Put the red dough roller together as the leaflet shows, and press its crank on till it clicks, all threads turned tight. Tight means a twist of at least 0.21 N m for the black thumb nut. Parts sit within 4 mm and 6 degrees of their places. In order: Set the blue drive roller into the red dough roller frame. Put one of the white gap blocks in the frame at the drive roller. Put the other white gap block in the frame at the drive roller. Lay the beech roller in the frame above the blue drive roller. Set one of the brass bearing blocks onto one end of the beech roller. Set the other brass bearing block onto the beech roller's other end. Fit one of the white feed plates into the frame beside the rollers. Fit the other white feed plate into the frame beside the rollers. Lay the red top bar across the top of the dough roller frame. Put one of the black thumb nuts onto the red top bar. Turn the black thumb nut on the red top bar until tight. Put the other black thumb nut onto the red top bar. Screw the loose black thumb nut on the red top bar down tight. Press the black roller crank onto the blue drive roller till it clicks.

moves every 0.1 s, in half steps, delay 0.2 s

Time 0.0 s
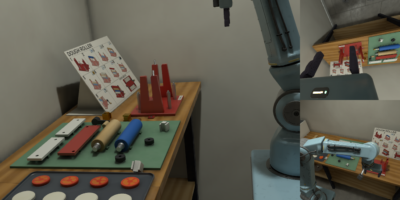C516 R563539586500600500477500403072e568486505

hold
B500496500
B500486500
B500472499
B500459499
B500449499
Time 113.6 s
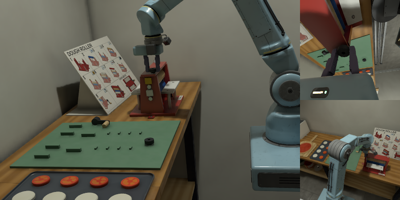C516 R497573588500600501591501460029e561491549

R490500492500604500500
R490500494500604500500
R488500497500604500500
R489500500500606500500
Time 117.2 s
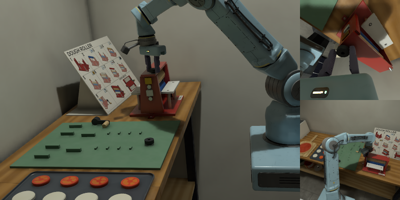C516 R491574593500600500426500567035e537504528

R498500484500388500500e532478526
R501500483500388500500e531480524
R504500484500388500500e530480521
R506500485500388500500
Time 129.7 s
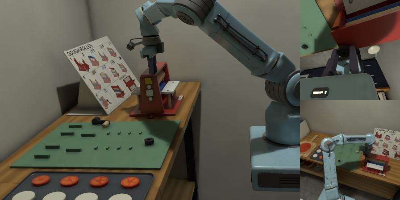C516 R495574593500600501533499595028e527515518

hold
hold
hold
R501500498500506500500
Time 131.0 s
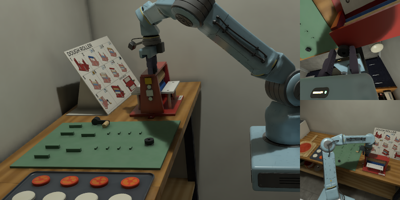C516 R495574593500600501537500593037e527515518

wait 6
R502478501
R501458498500498500500
R499460482500492500500
R493480460500482500503
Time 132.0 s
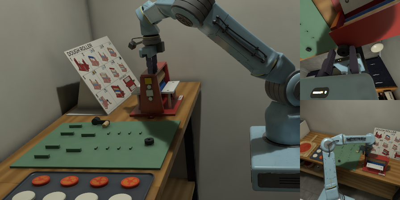C516 R496573593500600501538499593037e528514518

R488504434500470500500
R488526415500460500500
R483540400500446500500
R483546395501438498500
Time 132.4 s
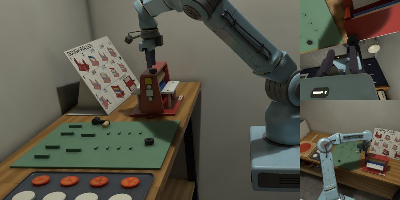C516 R494568585500600501525500597040e533510513

R483552394501432498500
R482558393500428500500
R483560395498428499500
R483560395498430499500
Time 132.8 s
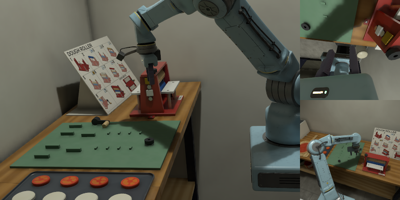C516 R491578562500600501479499598040e541509501

R483558395500434500500
R483558395500436500500
R484556403498446499500
R486550418498460499500
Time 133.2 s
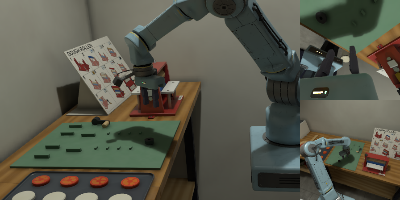C516 R486593536500600501427499568040e547509492

R491542444500474500500
R494534472500486500500
R499520491
hold
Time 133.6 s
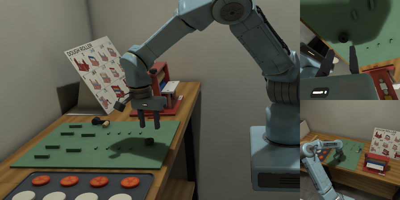C516 R483603521500600501412500547040e546512487

hold
R499500502
hold
hold
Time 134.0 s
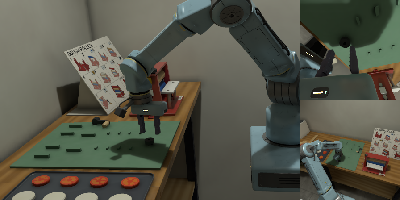C516 R483605520500600500411500545040e545513487

R497516501e490512492
R496534500e483522489
R496540498
R501534498
R503520499
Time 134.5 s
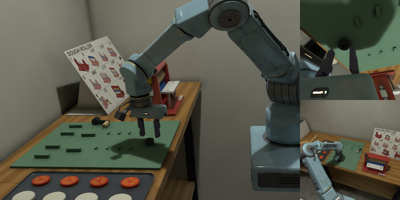C516 R483609520500600500411500545040e543516486

hold
hold
R501500498500498500481
hold
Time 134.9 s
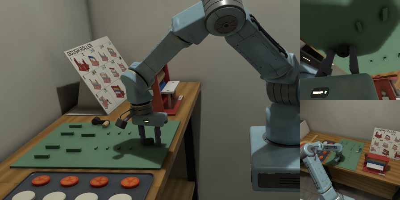C516 R483614520500600500411500545040e541518485

hold
hold
hold
hold
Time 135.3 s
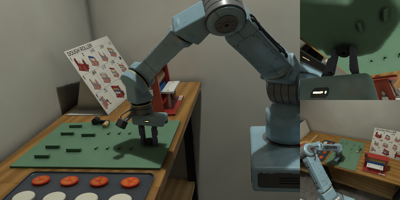C516 R483614520500600500410500544029e541518485

hold
R500500500500500500490
hold
hold
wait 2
